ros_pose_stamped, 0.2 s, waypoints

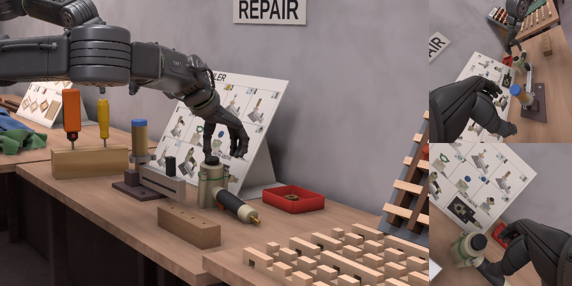R 556 -309 125, 3 7 -100, 100 4 3, 52, tips 12 7 105, 18 71 106, 3 71 105, -11 72 102, -23 73 91. L 469 11 236, 1 0 -100, -67 74 0, 63, tips 12 -2 105, 18 -77 106, 4 -77 105, -11 -77 102, -23 -76 91. Base. Camera -239 -1509 422, 53 82 -19, 84 -54 0
right_pose: {position: {x: 0.5561, y: -0.3088, z: 0.1250}, orientation: {x: -0.693, y: -0.720, z: -0.033, w: 0.014}}
right_gripper: {position: 0.0517}
right_thumb: {thumb_x: 0.0124, thumb_y: 0.0068, thumb_z: 0.1046}
right_index: {index_x: 0.0182, index_y: 0.0710, index_z: 0.1057}
right_middle: {middle_x: 0.0034, middle_y: 0.0713, middle_z: 0.1052}
right_ring: {ring_x: -0.0106, ring_y: 0.0720, ring_z: 0.1020}
right_little: {little_x: -0.0228, little_y: 0.0734, little_z: 0.0915}
left_pose: {position: {x: 0.4686, y: 0.0111, z: 0.2362}, orientation: {x: -0.362, y: 0.932, z: 0.001, w: 0.004}}
left_gripper: {position: 0.0625}
left_thumb: {thumb_x: 0.0120, thumb_y: -0.0018, thumb_z: 0.1046}
left_index: {index_x: 0.0181, index_y: -0.0769, index_z: 0.1057}
left_middle: {middle_x: 0.0035, middle_y: -0.0769, middle_z: 0.1055}
left_ring: {ring_x: -0.0106, ring_y: -0.0771, ring_z: 0.1024}
left_little: {little_x: -0.0225, little_y: -0.0762, little_z: 0.0912}
base: {forward: 0.0000, left: 0.0000, turn_left: 0.000}

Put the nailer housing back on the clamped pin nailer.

right_pose: {position: {x: 0.5562, y: -0.3090, z: 0.1250}, orientation: {x: -0.691, y: -0.722, z: -0.033, w: 0.013}}
right_gripper: {position: 0.0520}
right_thumb: {thumb_x: 0.0125, thumb_y: 0.0068, thumb_z: 0.1046}
right_index: {index_x: 0.0182, index_y: 0.0712, index_z: 0.1057}
right_middle: {middle_x: 0.0035, middle_y: 0.0714, middle_z: 0.1052}
right_ring: {ring_x: -0.0105, ring_y: 0.0723, ring_z: 0.1017}
right_little: {little_x: -0.0227, little_y: 0.0736, little_z: 0.0914}
left_pose: {position: {x: 0.4568, y: 0.0438, z: 0.2487}, orientation: {x: -0.258, y: 0.966, z: 0.004, w: 0.001}}
left_gripper: {position: 0.0616}
left_thumb: {thumb_x: 0.0121, thumb_y: -0.0022, thumb_z: 0.1046}
left_index: {index_x: 0.0181, index_y: -0.0771, index_z: 0.1057}
left_middle: {middle_x: 0.0036, middle_y: -0.0770, middle_z: 0.1055}
left_ring: {ring_x: -0.0106, ring_y: -0.0776, ring_z: 0.1024}
left_little: {little_x: -0.0228, little_y: -0.0782, little_z: 0.0911}
base: {forward: 0.0005, left: 0.0009, turn_left: 0.000}
